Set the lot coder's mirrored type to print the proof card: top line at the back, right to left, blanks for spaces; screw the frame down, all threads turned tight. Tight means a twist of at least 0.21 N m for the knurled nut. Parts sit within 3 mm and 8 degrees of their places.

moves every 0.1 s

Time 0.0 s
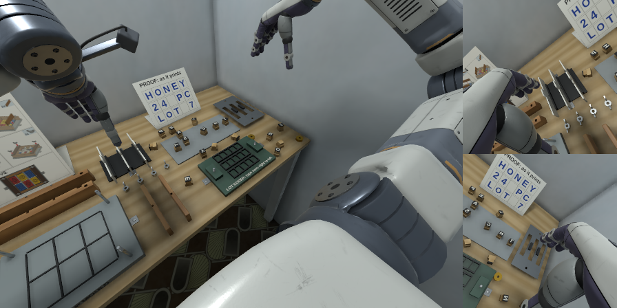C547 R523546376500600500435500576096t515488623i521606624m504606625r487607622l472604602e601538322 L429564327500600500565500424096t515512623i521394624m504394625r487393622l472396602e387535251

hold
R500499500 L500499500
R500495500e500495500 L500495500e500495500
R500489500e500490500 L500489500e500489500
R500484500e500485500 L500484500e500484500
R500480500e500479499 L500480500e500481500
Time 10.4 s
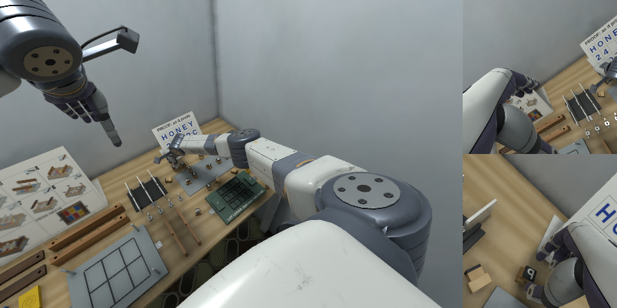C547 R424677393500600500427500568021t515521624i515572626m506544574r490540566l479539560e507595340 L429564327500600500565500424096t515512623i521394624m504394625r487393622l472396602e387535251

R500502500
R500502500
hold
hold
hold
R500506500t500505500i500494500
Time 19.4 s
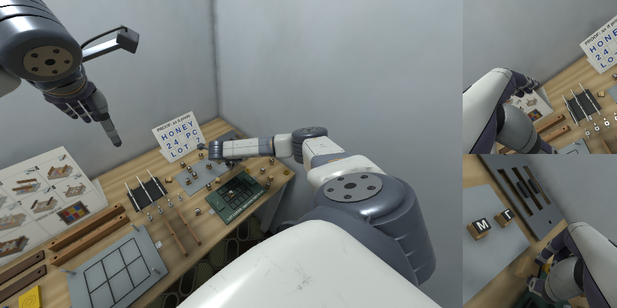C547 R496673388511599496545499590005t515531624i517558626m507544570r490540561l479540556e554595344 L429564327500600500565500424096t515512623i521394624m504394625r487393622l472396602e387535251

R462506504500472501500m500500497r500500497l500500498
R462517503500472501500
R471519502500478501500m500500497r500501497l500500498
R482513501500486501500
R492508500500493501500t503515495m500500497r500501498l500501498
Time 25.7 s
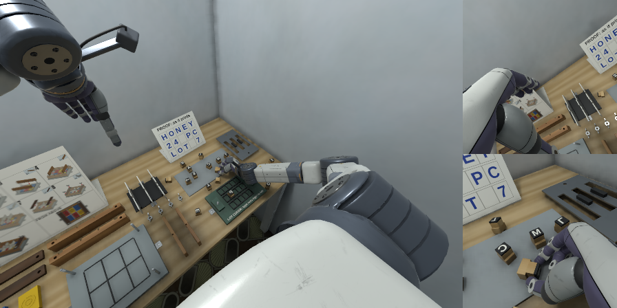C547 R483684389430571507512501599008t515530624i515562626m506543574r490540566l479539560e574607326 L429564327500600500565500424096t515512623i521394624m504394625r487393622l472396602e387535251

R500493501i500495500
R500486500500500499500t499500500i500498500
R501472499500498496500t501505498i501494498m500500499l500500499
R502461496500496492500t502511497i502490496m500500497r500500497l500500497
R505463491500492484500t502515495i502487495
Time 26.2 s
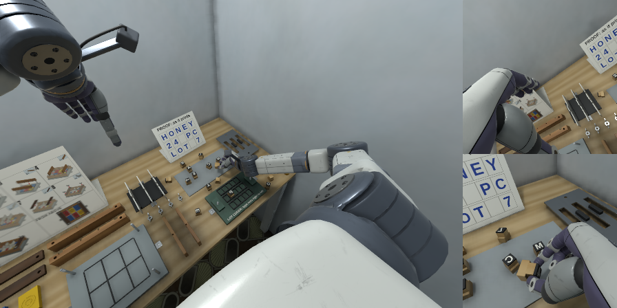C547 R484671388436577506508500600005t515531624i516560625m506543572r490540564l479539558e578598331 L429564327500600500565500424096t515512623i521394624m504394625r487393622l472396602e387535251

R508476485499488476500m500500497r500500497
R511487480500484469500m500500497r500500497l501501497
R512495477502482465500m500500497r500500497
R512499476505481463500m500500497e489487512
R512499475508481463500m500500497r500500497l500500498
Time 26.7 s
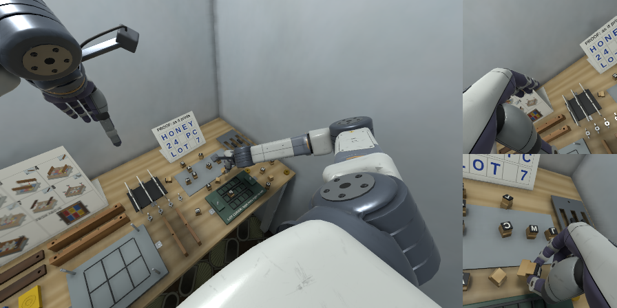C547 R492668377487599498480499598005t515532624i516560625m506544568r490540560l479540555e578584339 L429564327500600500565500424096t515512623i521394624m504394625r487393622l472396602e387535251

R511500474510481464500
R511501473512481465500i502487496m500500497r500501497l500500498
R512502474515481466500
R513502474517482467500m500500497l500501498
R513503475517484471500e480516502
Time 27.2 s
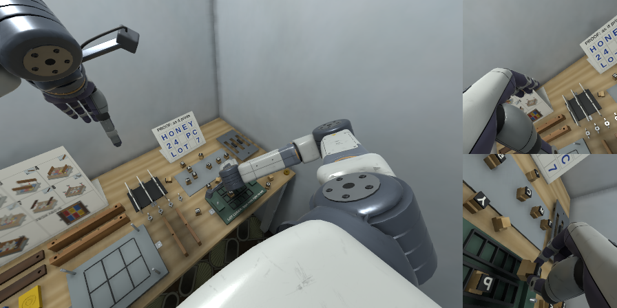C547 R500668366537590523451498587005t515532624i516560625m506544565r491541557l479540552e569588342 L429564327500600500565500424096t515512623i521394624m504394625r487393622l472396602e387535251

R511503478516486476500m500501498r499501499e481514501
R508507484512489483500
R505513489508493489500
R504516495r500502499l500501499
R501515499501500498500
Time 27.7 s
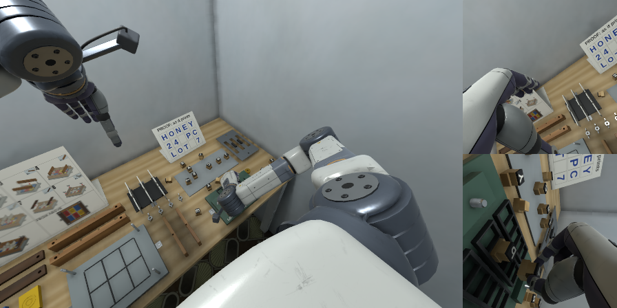C547 R504672360554571546436498577005t515532624i516560625m506545563r490542556l478541551e562595341 L429564327500600500565500424096t515512623i521394624m504394625r487393622l472396602e387535251

R500511500
R500507500
hold
hold
hold
R500501500500498501500
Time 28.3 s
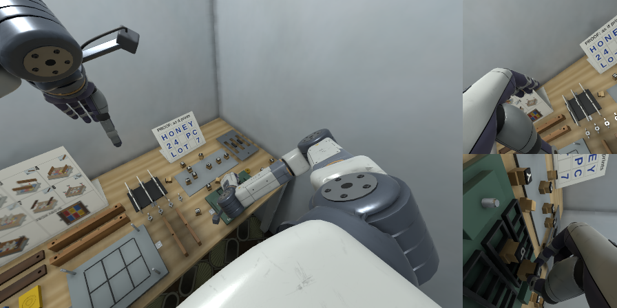C547 R504675360554571546437498578005t515532624i516560625m506545563r490543556l478542550e561597340 L429564327500600500565500424096t515512623i521394624m504394625r487393622l472396602e387535251

R500503500501496503500
R501505500501496504500
R502506500
R501506500
R500506500
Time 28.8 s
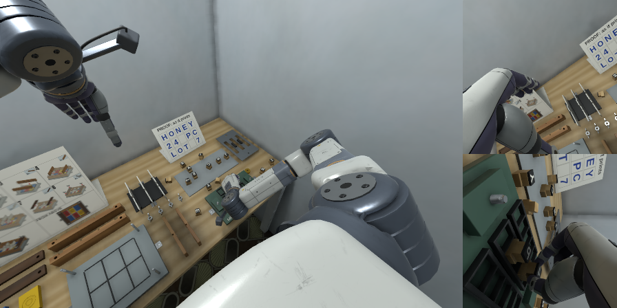C547 R504677360549572548434495575005t515532624i516560625m506545563r490543556l478542550e563597340 L429564327500600500565500424096t515512623i521394624m504394625r487393622l472396602e387535251

R499506499
R500505499
hold
R500502500
hold
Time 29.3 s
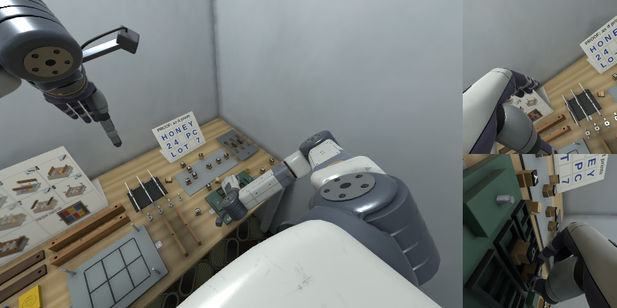C547 R504679360549572549434495575005t515532624i516560625m506545563r490543556l478542550e562598340 L429564327500600500565500424096t515512623i521394624m504394625r487393622l472396602e387535251

Rt503512497
R500501500t502509498i501490497
Rt501503499i501497499
R500500500t500499500i500501500
R500498500t500497500i500503500
R499494501t500495500i499506500m500500501
R494487502498501502500t500485500i499516499m500501504r500499502l500499501
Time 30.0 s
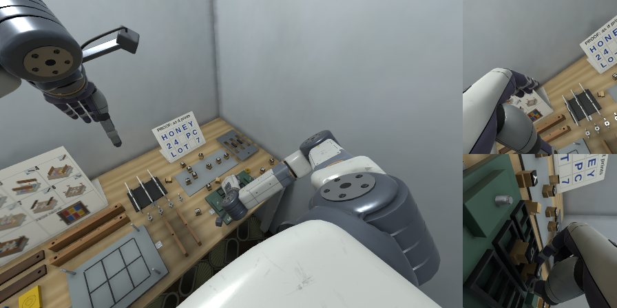C547 R504678360549572548434495575009t514530624i516562626m506545563r490543556l478542550e563597339 L429564327500600500565500424096t515512623i521394624m504394625r487393622l472396602e387535251

R486482503496503504500t501488501i500513500m500499504r500498506l501498505
R473484506493505507500t500492500m500499507r500498504l500498504e490495507
R462489509491506511500t500498500i500502500m500498507r500498507l501499506e483497508
R451493512489508515500m500500506l500499504
R446496513488509516500m500500504r500499505l501499504
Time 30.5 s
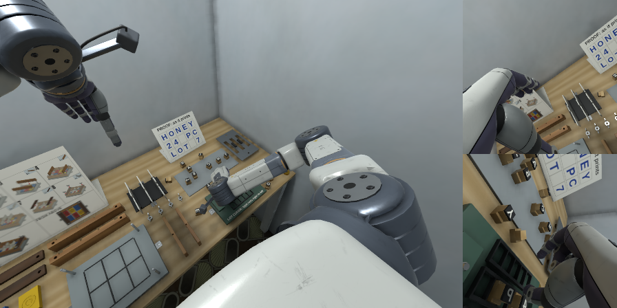C547 R489671363541584535441495581027t515518624i515576625m506543572r490540564l479539557e557595343 L429564327500600500565500424096t515512623i521394624m504394625r487393622l472396602e387535251

R443497513487509518500l500500502
R444498513487509518500
R445499513488509519500l500500501e472506501
R444499513489509519500e470506500
R444499513490509520500e470508498
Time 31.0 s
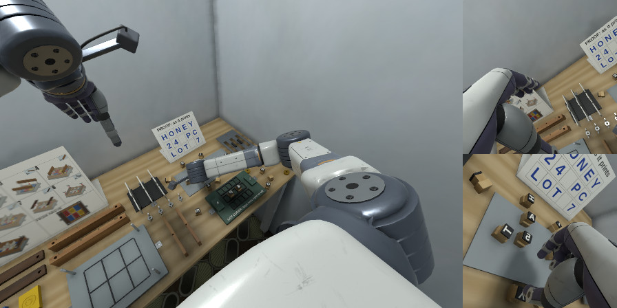C547 R459671369516598510456498590027t515518624i515576625m506544574r490540566l478539559e543599343 L429564327500600500565500424096t515512623i521394624m504394625r487393622l472396602e387535251

R445500512491509520500e470510495
R445500512492509521500e469510494
R446501512492509520500
R451507511493509519500
R458513509495507516500
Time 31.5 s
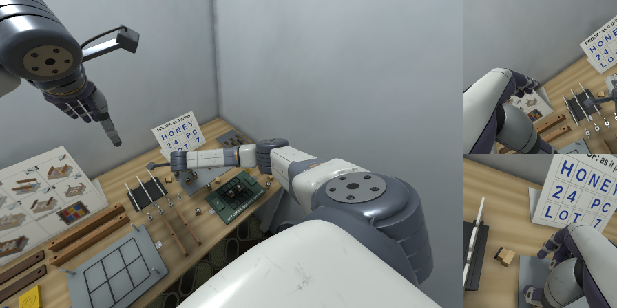C547 R431672374482598495472500596027t515518624i515576625m506544574r490540566l479539560e526604340 L429564327500600500565500424096t515512623i521394624m504394625r487393622l472396602e387535251

R471518506497505511500
R483517504499503507500
R494512502500502504500
R499507500
R500502500
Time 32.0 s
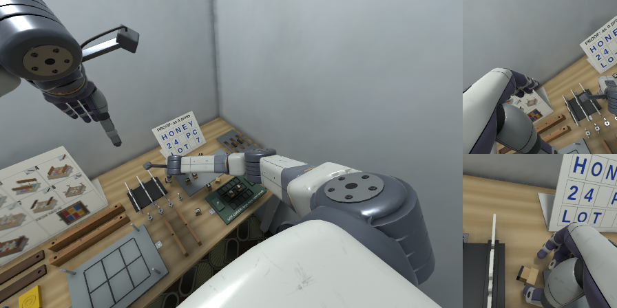C547 R422678376470595493477500597027t515518624i515576625m506544574r490540566l479539560e519608335 L429564327500600500565500424096t515512623i521394624m504394625r487393622l472396602e387535251

R500501500
hold
hold
R500508500500500499500t500505500i500495500
R500515500
R500516499
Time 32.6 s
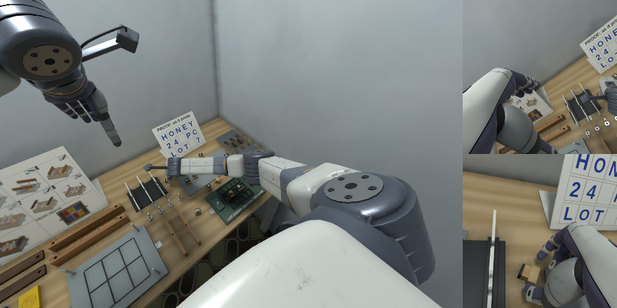C547 R421682376470595493477500597022t515521624i515573625m506544574r490540566l479539560e517609334 L429564327500600500565500424096t515512623i521394624m504394625r487393622l472396602e387535251

R501511500t500504500i500496500
R500506500i500496500
R500503500t500503500i500496500
Rt500504500i500495500
R501499500t500504500i500496500
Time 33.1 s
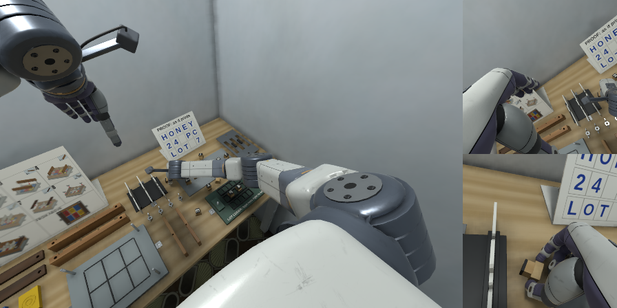C547 R421685376470595493477500597015t515525624i515568625m506544574r490540566l479539560e516610333 L429564327500600500565500424096t515512623i521394624m504394625r487393622l472396602e387535251

R500494500t500504500i500495500
R501488500499499500500t500501500i500497500
R502475499500496500500t501504499i501495499l500500499e513488513
R505466497500491500500t501510497i502490497m500500497r500500497l501501498
R510470493500482500500t501514496i502486496l501500497
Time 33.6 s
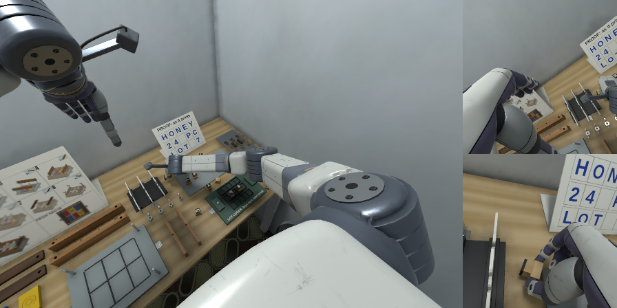C547 R422678376471595492474500596012t515527624i515565626m506544574r490540566l478539559e522606337 L429564327500600500565500424096t515512623i521394624m504394625r487393622l472396602e387535251

R514480490499473500500m500500497r500500497l501501497
R518491487499466500500t501514497m500500497r500500497
R519497485500462500500m500500497r500500497l500500498
R518500485500464500500i502487496m500500497r500500497l500500498
R516499488500468500500
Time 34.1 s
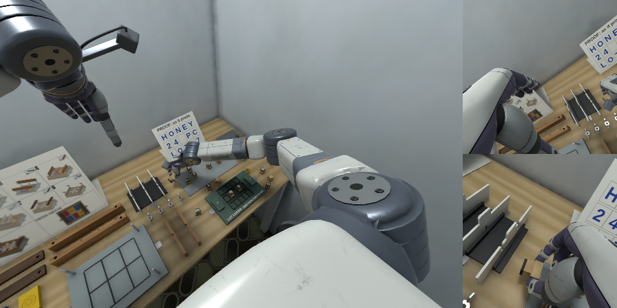C547 R431671368481595477425501566011t515528624i515564625m507544569r490540561l479540555e534596345 L429564327500600500565500424096t515512623i521394624m504394625r487393622l472396602e387535251

R515500490499470500500t501514496i502486496m500500497r500501497l500501498
R515500489499470500500
R515500488499470501500
R516499486500467501500m500500497r499501498l500501498
R518500484500463500500
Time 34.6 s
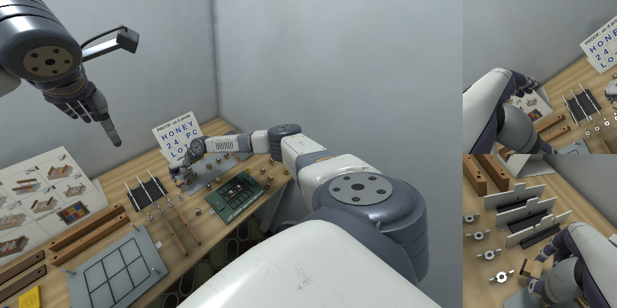C547 R440671362495595470402501520010t515529624i515564625m507544565r490541558l479541553e537595346 L429564327500600500565500424096t515512623i521394624m504394625r487393622l472396602e387535251

R519501482500459500500
R520506481499458500500m500501499r500502499e481504497
R520512481499459500500e475504497
R518520484500463500500e471506494
R515524486500469500500
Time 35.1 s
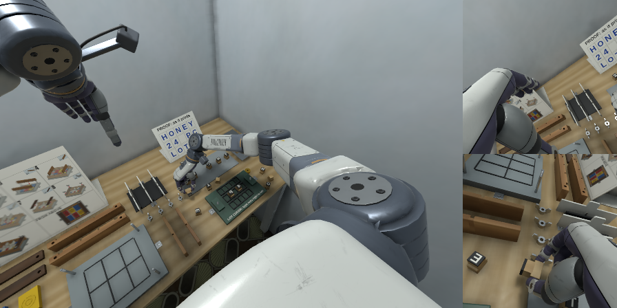C547 R450675353515595473412500453011t515529624i515564625m507545563r490543556l478541551e527598344 L429564327500600500565500424096t515512623i521394624m504394625r487393622l472396602e387535251

R511521490500479499500
R506514494500487499500
R503507498
R501504500
hold
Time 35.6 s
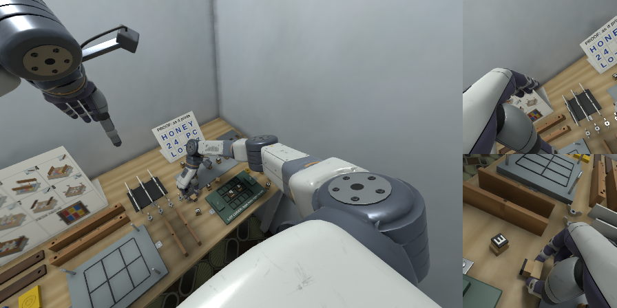C547 R454681350521595476424501435011t515529624i515564625m507545563r490543556l478541551e520601341 L429564327500600500565500424096t515512623i521394624m504394625r487393622l472396602e387535251

hold
hold
R500501500
R499503501498501500500
R499505500496502499500
R499506500
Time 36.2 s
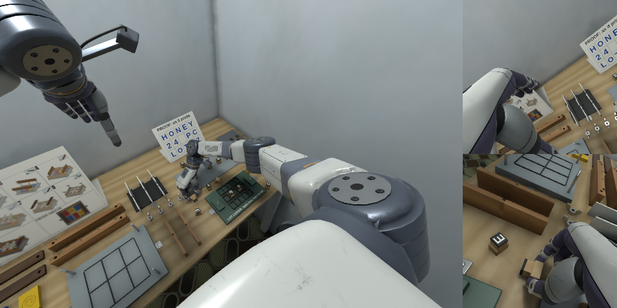C547 R453683350521594474423499436011t515529624i515564625m507545563r490543556l478541551e518601340 L429564327500600500565500424096t515512623i521394624m504394625r487393622l472396602e387535251

R500507500
R501506500
R500505499
hold
R500500500
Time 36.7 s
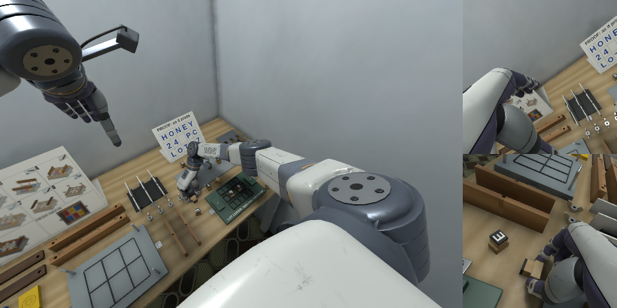C547 R453685350521594473423499437011t515528624i515564625m507545563r490543556l478541551e515602338 L429564327500600500565500424096t515512623i521394624m504394625r487393622l472396602e387535251

hold
hold
hold
hold
hold
Rt500510497i501490497
